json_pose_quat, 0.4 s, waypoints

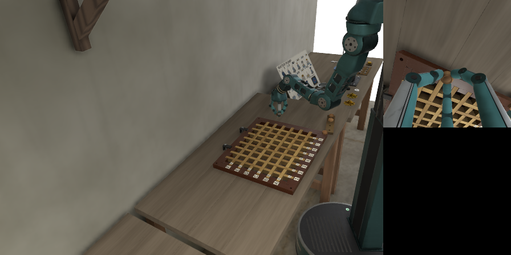R 355 -352 75, -1 0 -100, -84 54 1, 19, tips 0 -17 151, 15 8 152, -17 10 151. Base. Camera 584 1371 1072, 16 -84 -52, -99 -11 -12
{"arm": {"position": [0.355, -0.352, 0.075], "rotation": [0.002, 0.481, -0.877, -0.002], "gripper": 0.019, "thumb": [0.000, -0.017, 0.151], "index": [0.015, 0.008, 0.152], "middle": [-0.017, 0.010, 0.151]}, "base": [0.000, 0.000, 0.000]}

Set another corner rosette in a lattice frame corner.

{"arm": {"position": [0.448, -0.376, 0.073], "rotation": [0.001, 0.517, -0.856, 0.001], "gripper": 0.025, "thumb": [0.000, 0.013, 0.131], "index": [-0.023, -0.012, 0.119], "middle": [0.021, -0.013, 0.118]}}
